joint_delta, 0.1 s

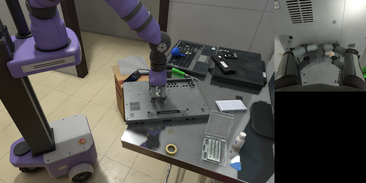R joints 71 57 32 96 -43 40 -86, 403 -392 746, 0 0 -100, 35 94 0, 12, tips 18 -14 131, 18 14 131, -18 15 130, -18 -14 130. Torso joints 505. Camera 86 -946 1311, 30 71 -64, 92 -39 -1

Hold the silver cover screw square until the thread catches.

R503508503496493501474499i500500500m500499500r500501500
